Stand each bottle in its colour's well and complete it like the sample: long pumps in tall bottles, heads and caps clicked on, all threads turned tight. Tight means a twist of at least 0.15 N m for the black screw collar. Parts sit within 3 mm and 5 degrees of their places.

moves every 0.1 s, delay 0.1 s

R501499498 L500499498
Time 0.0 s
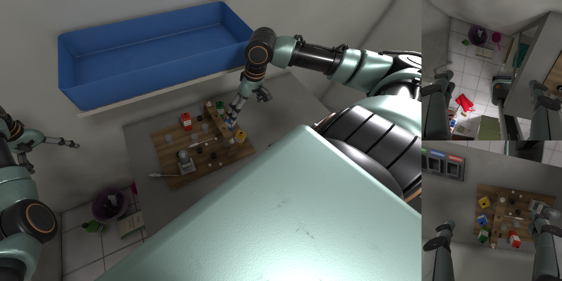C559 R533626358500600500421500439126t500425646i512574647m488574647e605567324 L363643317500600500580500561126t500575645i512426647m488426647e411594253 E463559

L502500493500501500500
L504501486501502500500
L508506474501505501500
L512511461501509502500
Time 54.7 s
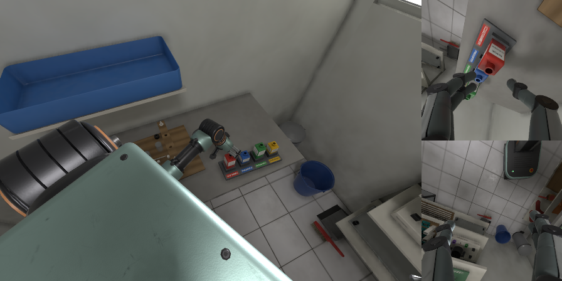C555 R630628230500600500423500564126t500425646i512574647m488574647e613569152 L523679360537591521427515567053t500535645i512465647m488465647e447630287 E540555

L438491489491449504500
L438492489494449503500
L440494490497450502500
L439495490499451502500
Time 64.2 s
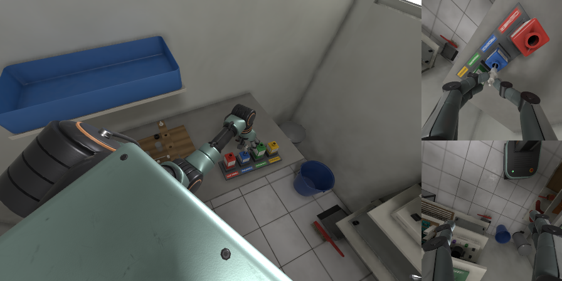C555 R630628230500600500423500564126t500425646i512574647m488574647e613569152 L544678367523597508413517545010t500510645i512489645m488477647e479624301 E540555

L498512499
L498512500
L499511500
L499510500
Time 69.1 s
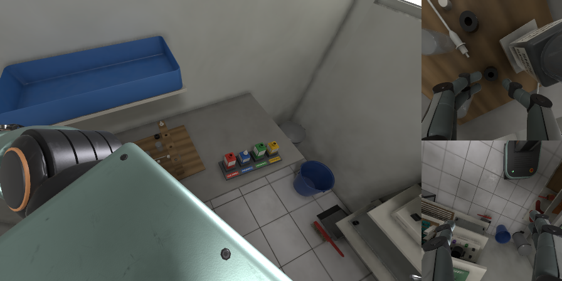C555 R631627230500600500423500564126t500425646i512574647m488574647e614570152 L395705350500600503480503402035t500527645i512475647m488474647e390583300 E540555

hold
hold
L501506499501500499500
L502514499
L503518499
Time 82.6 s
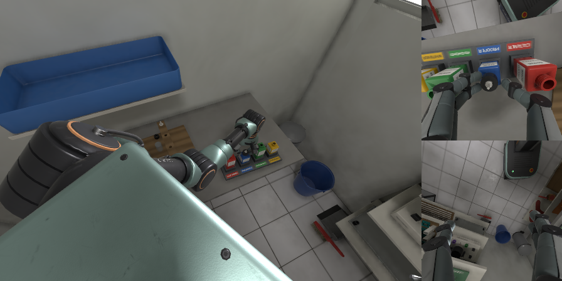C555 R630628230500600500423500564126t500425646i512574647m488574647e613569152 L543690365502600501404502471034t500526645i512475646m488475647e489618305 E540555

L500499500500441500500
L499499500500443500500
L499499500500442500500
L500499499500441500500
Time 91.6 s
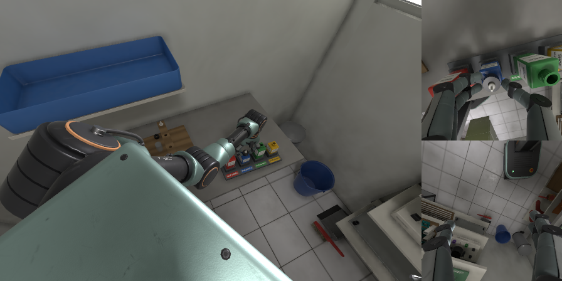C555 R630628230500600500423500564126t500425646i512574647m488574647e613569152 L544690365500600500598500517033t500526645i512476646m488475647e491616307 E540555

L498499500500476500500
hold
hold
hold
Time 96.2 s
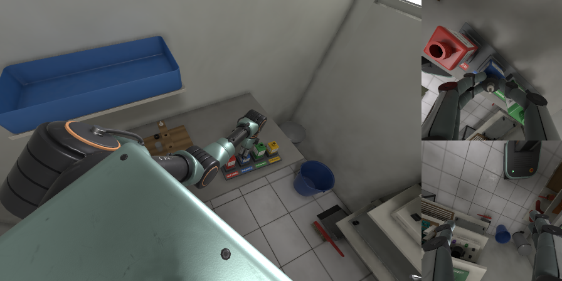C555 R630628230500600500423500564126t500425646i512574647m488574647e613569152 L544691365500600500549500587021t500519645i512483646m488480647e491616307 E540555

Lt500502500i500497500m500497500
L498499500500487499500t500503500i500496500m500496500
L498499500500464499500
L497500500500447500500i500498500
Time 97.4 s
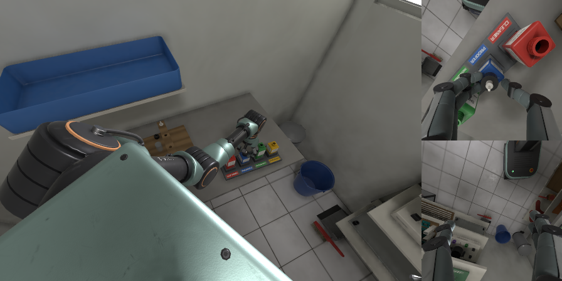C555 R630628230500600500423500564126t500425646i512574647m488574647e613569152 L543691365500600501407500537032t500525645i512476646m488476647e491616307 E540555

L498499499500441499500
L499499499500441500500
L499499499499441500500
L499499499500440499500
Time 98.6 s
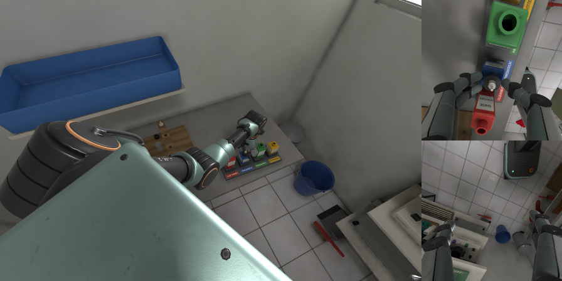C555 R630628230500600500423500564126t500425646i512574647m488574647e613569152 L543691365500600500559500419033t500526645i512475647m488476647e491616306 E540555

L499499501500440500500
L499499501500440500500
L499499500500441499500
L499499500500453499500
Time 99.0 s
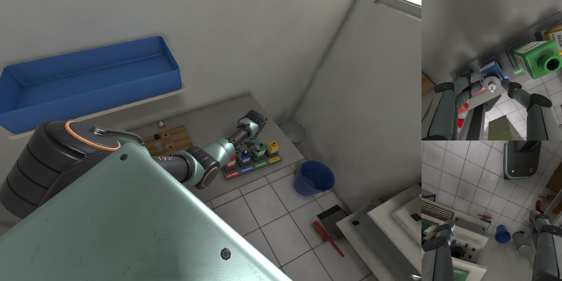C555 R630628230500600500423500564126t500425646i512574647m488574647e613569152 L544691365500600500600500491033t500526645i512475647m488476647e491616307 E540555

L498499500500476500500
hold
hold
hold
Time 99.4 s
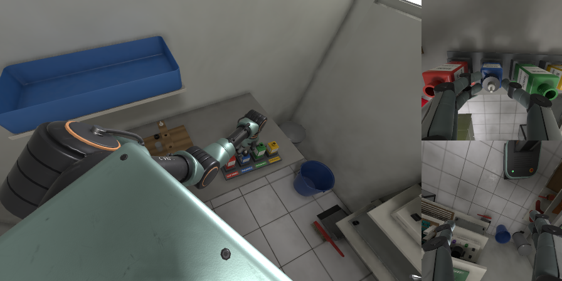C555 R630628230500600500423500564126t500425646i512574647m488574647e613569152 L544691365500600500594500534033t500526645i512475647m488476647e491616307 E540555

Lt500492501i500509500m500509500
Lt500489501i500512500m500511500
Lt500498499i500503499m500503499
Lt500491496i500506497m500508497
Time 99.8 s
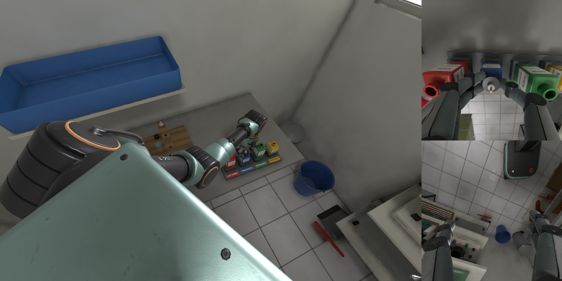C555 R630628230500600500423500564126t500425646i512574647m488574647e613569152 L544691365500600500594500534022t500521647i512482647m488480648e491616307 E540555

Lt500483492i500511495m500514494
Lt500484493i500510496m500513495
L499499499500513500500t500484494i500511497m500514495
L499499499500536500500t500485494
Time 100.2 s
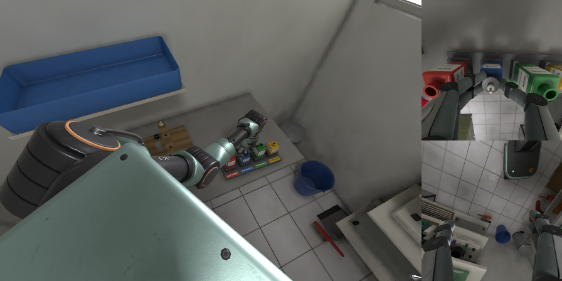C555 R630628230500600500423500564126t500425646i512574647m488574647e613569152 L544691365500600500595500532020t500519645i512483646m488481646e491616307 E540555

L499500499500552500500
L498500499500558500500t500484494i500511496m500515495
L498499499500559500500t500482492i500513495m500517494
L498499499499559500500t500479491i500514494m500519493
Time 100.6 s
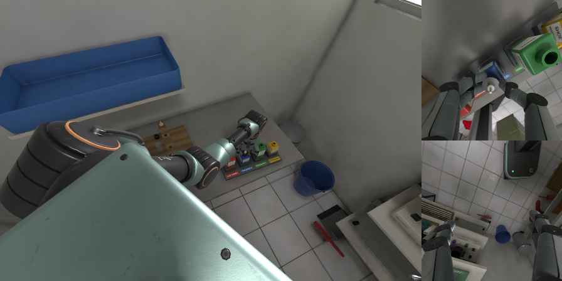C555 R630628230500600500423500564126t500425646i512574647m488574647e613569152 L544691365500600500592500461020t500519645i512484646m488481646e491616307 E540555

L498499499499561499500i500515494
L497499499500559499500m500519493
L497499499500560500500
L498499499500560500500
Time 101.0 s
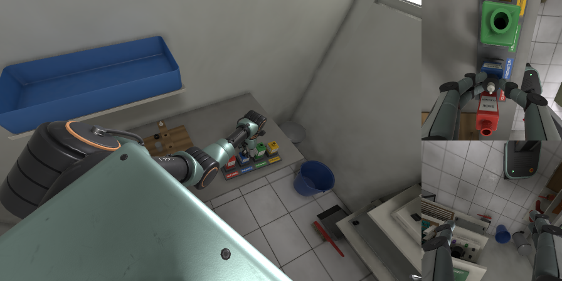C555 R630628230500600500423500564126t500425646i512574647m488574647e613569152 L543691365500600500530500405019t500519645i512484646m488481646e491616306 E540555

L498499500500559500500
L497500500500560499500
L497500500500560500500
L497499500500560500500
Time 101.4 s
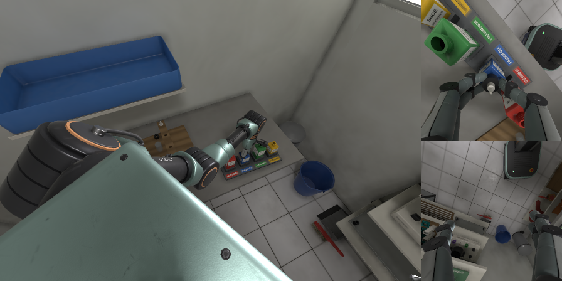C555 R630628230500600500423500564126t500425646i512574647m488574647e613569152 L543691365500600500448500415019t500519645i512484646m488481646e491616306 E540555

L498499500500559500500
L498500501500560500500
L498500501500561500500
L498499501500561500500
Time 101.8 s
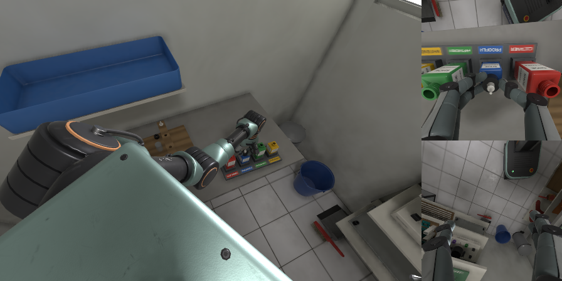C555 R630628230500600500423500564126t500425646i512574647m488574647e613569152 L543691365500600500401500483019t500519645i512484646m488481646e491616306 E540555

L498499501500559500500
L499499501500559500500
L499499501500550500500
L499499501500535500500
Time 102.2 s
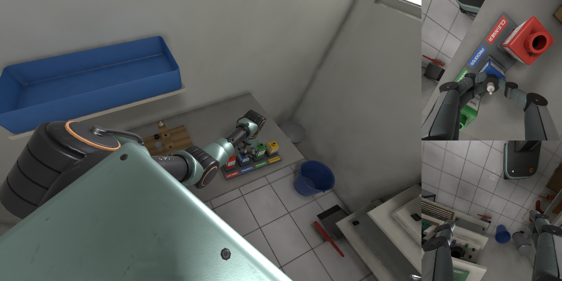C555 R630628230500600500423500564126t500425646i512574647m488574647e613569152 L543692365500600499422500562019t500519645i512484646m488481646e491616307 E540555

L498499500501521500500t500481492i500512496m500518493
L498499500501516500500t500484494i500509497m500515495
L498499500500515500500t500482492i500511496m500517493
L499499501500516500500t500479491i500513495m500519493
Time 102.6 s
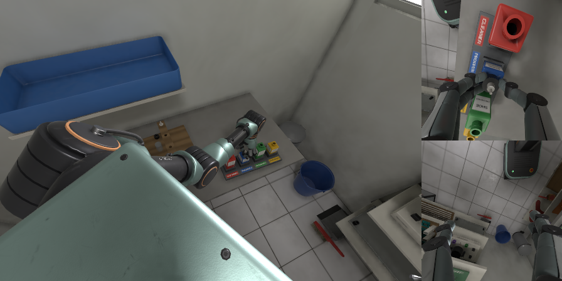C555 R630628230500600500423500564126t500425646i512574647m488574647e613569152 L543692365500600500445500583020t500519645i512484646m488481646e491616307 E540555

L499499501500514500500t500478490i500514495m500520492
L499499500500510500500
L499499500500506500500
L499499500500505500500i500513495
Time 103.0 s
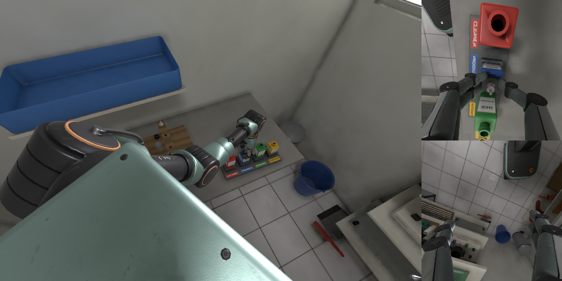C555 R630628230500600500423500564126t500425646i512574647m488574647e613569152 L543692365500600499458500591019t500519645i512484646m488481646e491616308 E540555

L499499500500506500500
L499499500501506500500
L499499500501506500500
L499499500500498500500
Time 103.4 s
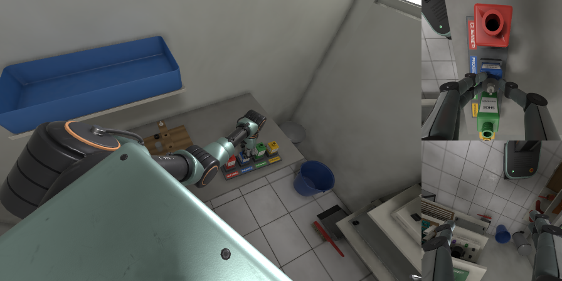C555 R630628230500600500423500564126t500425646i512574647m488574647e613569152 L543692365500600500465500594019t500519645i512484646m488481646e491616307 E540555

hold
hold
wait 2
L498499500500502500500t500489496i500507498m500511497
Lt500499500i500501500m500501500
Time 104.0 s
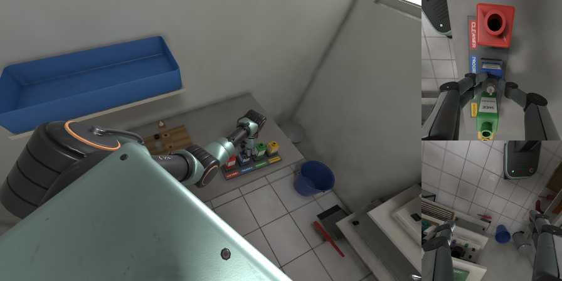C555 R630628230500600500423500564126t500425646i512574647m488574647e613569152 L543692366500600499462500593019t500519645i512484646m488481646e491616308 E540555

Lt500501500i500499500m500499500
L499497500500500500500t500502500i500498500m500498500
L499487500t500503500i500497500m500497500
L498475499t500503500i500496500m500497500
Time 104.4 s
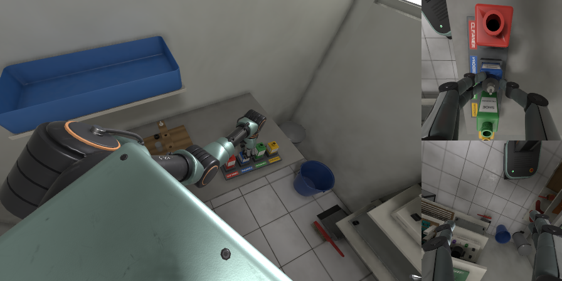C555 R630628230500600500423500564126t500425646i512574647m488574647e613569152 L543691366500600499463500593024t500521645i512482646m488479647e491616308 E540555

L493474496499499499500
L485478494499498498500t500502500i500496500
L468483489498497498500i500496500
L452486485498497499500t500501500
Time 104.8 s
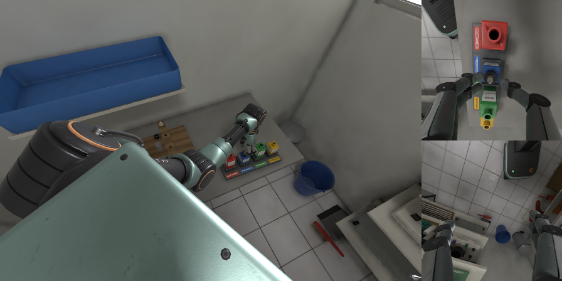C555 R630628230500600500423500564126t500425646i512574647m488574647e613569152 L541682364501600499462502593030t500524645i512478646m488476647e487619305 E540555

L441490483498497500500t500501500
L438493484498497501500
L437495484499497502500
L438497485499497502500
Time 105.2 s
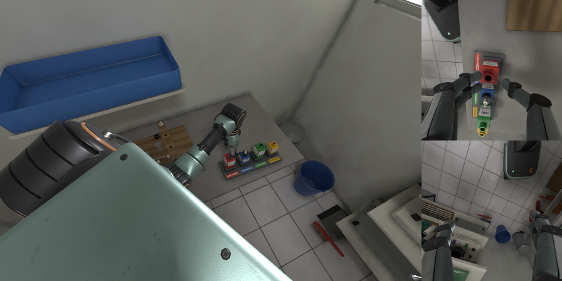C555 R630628230500600500423500564126t500425646i512574647m488574647e613569152 L519677358502600497458503591033t500526645i512475646m488476647e468627298 E540555

L437498485500497503500
L436498484500497504500
L436499484501497504500
L437500485501497505500
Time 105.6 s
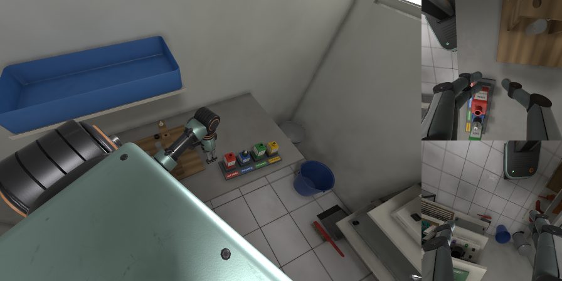C555 R630628230500600500423500564126t500425646i512574647m488574647e613569152 L493676351498600498454501589033t500526645i512475646m488476647e441627295 E540555

L436503484501497505500
L439506485500498505500
L440513485500499504500
L442520486500499503500
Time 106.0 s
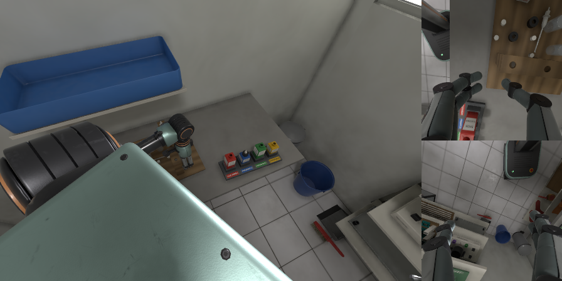C555 R630627230500600500423500564126t500425646i512574647m488574647e614570152 L468678345491600499451496587033t500526645i512475646m488476647e412613295 E540555

L446531487499500500500
L451539489499501497500
L458543491500502494500
L465542492501502493500
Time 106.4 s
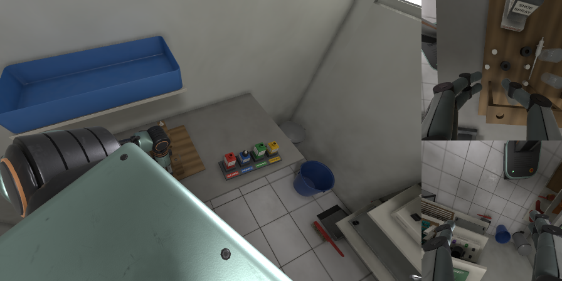C555 R631627230500600500423500564126t500425646i512574647m488574647e614570152 L446690340491600498451497587033t500526645i512475646m488476647e396596296 E540555

L476535494501502494500
L486526496501501495500
L494514498
hold
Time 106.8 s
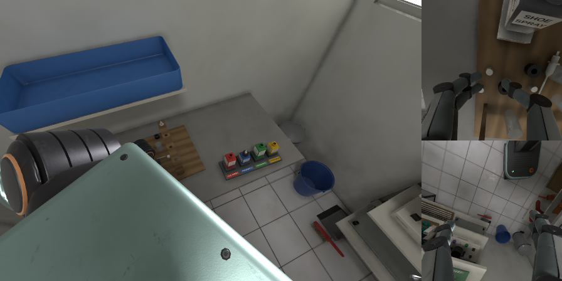C555 R631627230500600500423500564126t500425646i512574647m488574647e614570152 L435705338499600499453500588033t500526645i512475646m488476647e395597290 E540555

hold
hold
hold
hold
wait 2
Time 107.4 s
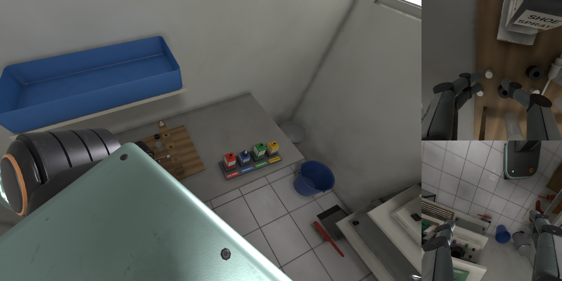C555 R631627230500600500423500564126t500425646i512574647m488574647e614570152 L435706337500600499453500588033t500526645i512475646m488476647e395598290 E540555

hold
Lt500495500i500504500m500506500
L500499500
Li500504500
Lt500499500i500500501m500501499
L500500499t500496499i500503500m500504499
Lt500498500m500501500
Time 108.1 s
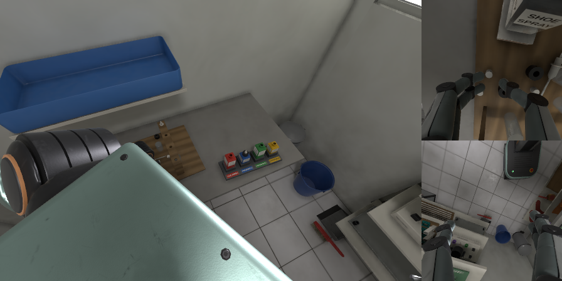C555 R631627230500600500423500564126t500425646i512574647m488574647e614570152 L435706337500600499453500588024t500521645i512479647m488481647e395598290 E540555

Lt500497499i500503499m500503499
Lt500501500i500501500m500499500
L499503498t500500501i500501500
L499511496501499499500
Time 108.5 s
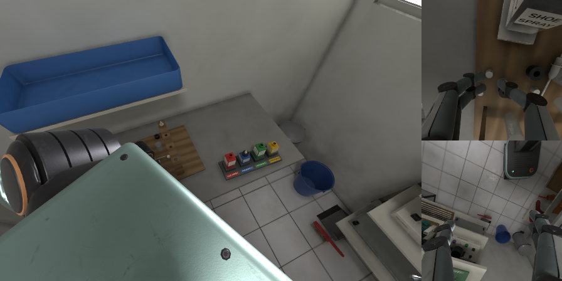C555 R631627230500600500423500564126t500425646i512574647m488574647e614570152 L435706337500600499453500588020t500519645i512481646m488483646e395598289 E540555

L499516496
L499517497
L499512499
L500506499
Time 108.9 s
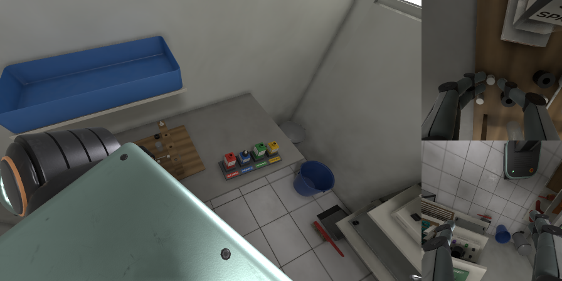C555 R631627230500600500423500564126t500425646i512574647m488574647e614570152 L435713336501600500452500588020t500519646i512482646m488482646e399603286 E540555

hold
Lt500501500
hold
L500500500t500495500i500504500m500504500
L500498500
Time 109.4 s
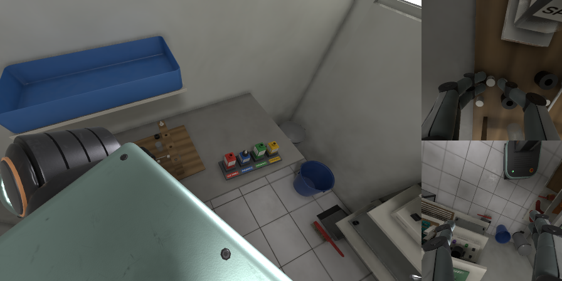C555 R631628230500600500423500564126t500425646i512574647m488574647e614570152 L435713336500600501452500588020t500519645i512482646m488482646e400605286 E540555

L501498500t500495500i500504500m500504500
L500498499t500495500i500505500m500504500
Lm500504500
Lt500499500i500501500m500501500
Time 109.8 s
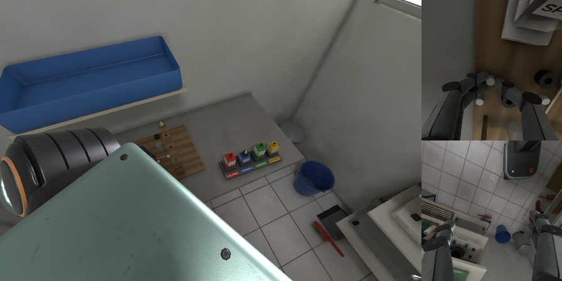C555 R631627230500600500423500564126t500425646i512574647m488574647e614570152 L435713336501600500452500588009t500513646i512487647m488487646e399604285 E540555

Lt500496498i500503498m500501499
Lt500493496i500506497m500503498
Lt500491496i500508497m500505498
hold
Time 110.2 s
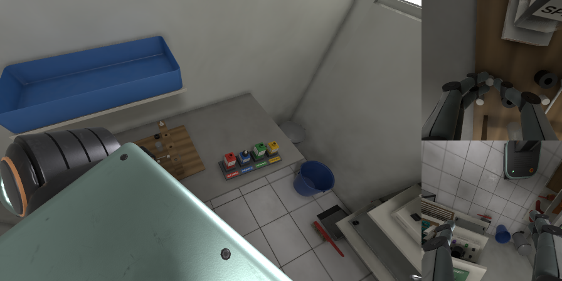C555 R631627230500600500423500564126t500425646i512574647m488574647e614570152 L435713336501600500452500588005t500511645i512487646m488490645e399604286 E540555

L500493500t500492497i500509497m500504499
L500481500t500494498m500502500
L505467499t500495498i500508497m500501500
L515457497
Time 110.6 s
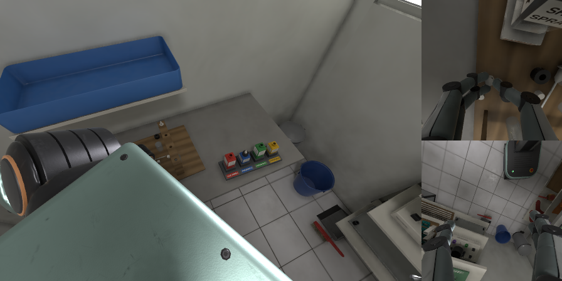C555 R631627230500600500423500564126t500425646i512574647m488574647e614570152 L435708336500600501452500588004t500510645i512487646m488491645e397601287 E540555

L529456496499500500500m500502499
L542460496t500493497i500509497
L549468498t500492496i500510496m500503498
L555473499499499499500m500504498
